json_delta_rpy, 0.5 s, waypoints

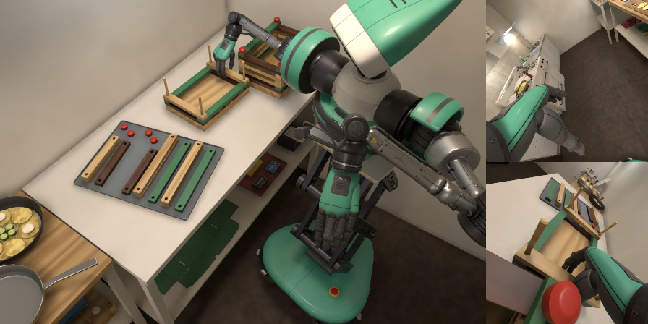R -66 -711 82, 0 0 -100, 99 17 0, 34, tips 15 21 125, 23 71 126, 7 70 125, -10 43 56, -20 37 57. L 409 198 450, 0 1 -100, -87 -50 0, 96, tips 15 12 123, 21 -106 124, 4 -106 125, -13 -107 122, -28 -104 102. Base. Camera 851 445 1244, -41 -48 -77, -74 67 -3

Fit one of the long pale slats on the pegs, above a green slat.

{"right": {"position": {"x": 5.2, "y": 2.7, "z": 58.9}, "rotation": {"roll": 0.0, "pitch": 0.1, "yaw": -0.1}, "grip": 0.42, "thumb": {"thumb_x": 0.0, "thumb_y": -2.0, "thumb_z": 0.0}, "index": {"index_x": 0.0, "index_y": 4.0, "index_z": 0.0}, "middle": {"middle_x": 0.0, "middle_y": 4.0, "middle_z": 0.0}, "ring": {"ring_x": 0.1, "ring_y": -2.3, "ring_z": 8.3}, "little": {"little_x": -0.4, "little_y": 0.8, "little_z": 2.1}}, "left": {"position": {"x": 0.0, "y": 0.1, "z": 0.0}}, "base": {"forward": -0.1, "left": 0.0, "turn_left": 0.0}}
